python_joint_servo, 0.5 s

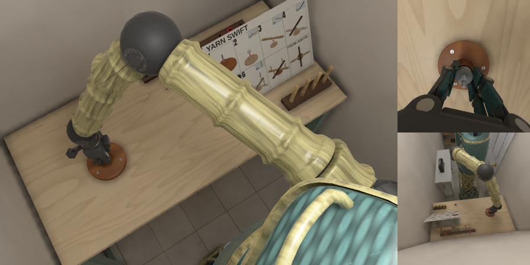R joints 111 -14 24 88 -39 -28 -7, 708 120 888, 0 0 -100, 90 -43 0, 31. Torso joints 834. Base. Camera 164 101 2116, 31 -22 -93, -62 -78 -2
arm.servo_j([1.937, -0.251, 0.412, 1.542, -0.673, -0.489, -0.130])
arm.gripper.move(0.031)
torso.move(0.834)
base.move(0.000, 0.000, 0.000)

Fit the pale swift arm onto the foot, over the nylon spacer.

arm.gripper.move(0.050)
